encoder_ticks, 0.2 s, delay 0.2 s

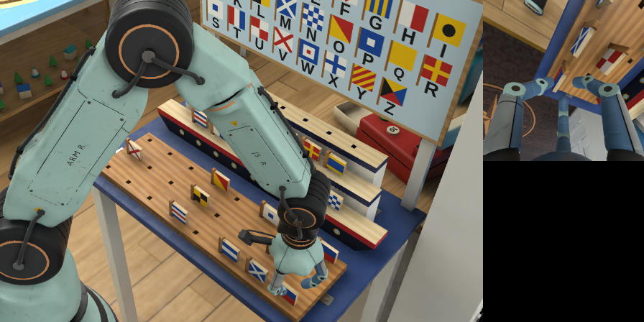R joints 43 21 121 24 32 -63, 295 -268 844, 8 6 -100, 100 0 8, 35, tips 0 -26 146, 22 13 147, -22 13 147. Torso joints 214. Base. Camera -236 -592 1733, 55 47 -69, 67 -74 2
2539,2282,3424,2318,2413,1333,35,0,-26,146,22,13,147,-22,13,147,214,0,0,2048

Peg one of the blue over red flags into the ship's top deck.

2536,2308,3428,2338,2385,1313,15,0,-18,146,14,8,145,-14,8,145,214,0,0,2048
